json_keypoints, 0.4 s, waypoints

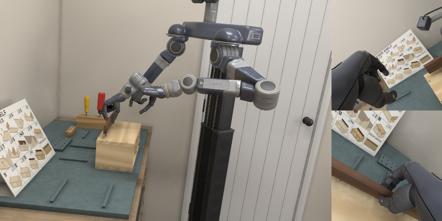R 478 -99 216, 4 3 -100, 85 -52 2, 10, tips 15 32 125, 23 57 126, 6 58 125, -10 43 56, -22 41 51. L 462 161 346, 44 -25 -86, -75 44 -50, 22, tips 15 -21 124, 15 -73 125, 7 -43 74, -10 -40 66, -21 -39 59. Base. Camera 1006 1330 678, -49 -84 -25, -87 48 10
{"right": {"points": [472.5, -103.0, 336.1, 464.8, -91.4, 216.0, 490.2, -107.0, 216.6], "thumb": [14.9, 32.4, 124.5], "index": [23.5, 56.7, 126.1], "middle": [5.7, 57.6, 125.1], "ring": [-9.9, 43.0, 55.8], "little": [-21.7, 41.4, 51.2]}, "left": {"points": [409.4, 191.1, 450.0, 445.9, 169.9, 335.7, 477.3, 151.5, 356.9], "thumb": [15.0, -20.8, 124.3], "index": [15.0, -72.6, 125.2], "middle": [6.5, -43.3, 74.2], "ring": [-9.8, -40.2, 66.1], "little": [-21.3, -39.0, 59.5]}, "base": [0.0, 0.0, 0.000]}

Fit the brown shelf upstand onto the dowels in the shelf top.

{"right": {"points": [472.7, -103.9, 333.3, 469.3, -94.9, 213.3, 486.3, -105.4, 213.7], "thumb": [17.0, 49.9, 118.7], "index": [21.2, 44.9, 121.7], "middle": [5.8, 50.3, 121.6], "ring": [-10.0, 43.3, 55.6], "little": [-21.2, 41.0, 51.6]}, "left": {"points": [409.2, 191.1, 450.1, 445.6, 169.9, 335.7, 477.2, 151.4, 357.1], "thumb": [15.0, -20.4, 124.2], "index": [14.9, -72.8, 125.0], "middle": [6.5, -43.3, 74.3], "little": [-21.1, -39.0, 59.6]}}
